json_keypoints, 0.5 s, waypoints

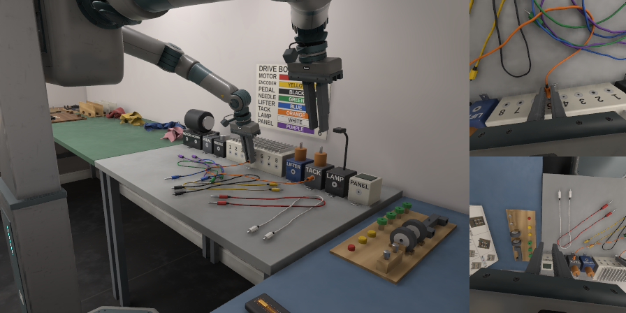R 449 -501 294, 24 -1 -97, 9 100 1, 23. L 683 -20 47, 24 0 -97, 1 100 0, 13. Base. Camera -279 -995 460, 64 71 -28, 74 -67 0
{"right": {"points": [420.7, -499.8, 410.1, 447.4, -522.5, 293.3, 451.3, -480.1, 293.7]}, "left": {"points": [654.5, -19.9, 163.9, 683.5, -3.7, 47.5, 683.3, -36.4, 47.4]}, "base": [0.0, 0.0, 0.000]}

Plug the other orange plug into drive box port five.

{"right": {"points": [420.6, -499.9, 410.0, 447.3, -522.6, 293.3, 451.2, -480.2, 293.7]}, "left": {"points": [668.1, -19.6, 164.2, 697.3, -9.7, 47.7, 697.1, -29.8, 47.7]}}
